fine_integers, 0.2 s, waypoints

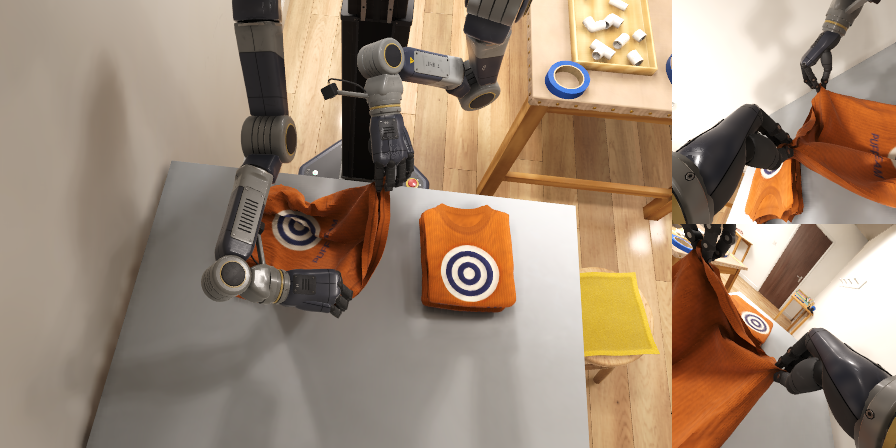R 555 -7 960, -5 36 -93, -13 92 36, 0, tips 15 36 125, 21 52 126, 3 50 126, -13 48 122, -28 49 109. L 336 54 1007, 36 9 -93, -90 -24 -37, 0, tips 14 -38 124, 21 -50 126, 5 -48 125, -13 -47 121, -28 -49 109. Base. Camera 797 34 1890, -38 -6 -92, -13 99 -1
55487,-729,95961,2123,-30557,-5696,0,1512,3610,12496,2133,5173,12608,266,5044,12565,-1320,4769,12239,-2764,4868,10938,33572,5371,100704,-22349,17261,-3374,0,1427,-3778,12442,2144,-5006,12559,475,-4834,12531,-1258,-4676,12137,-2799,-4930,10947,0,0,0

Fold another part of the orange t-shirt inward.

56019,-1761,97681,1377,-30544,-6236,38,2144,8328,9663,1737,2394,11153,539,3682,11788,-1286,4639,12180,-2754,4864,10938,33940,5292,101654,-22040,17331,-3630,0,2142,-8221,9704,1771,-2372,11147,495,-3624,11828,-1258,-4666,12136,-2792,-4926,10948,-19,0,0
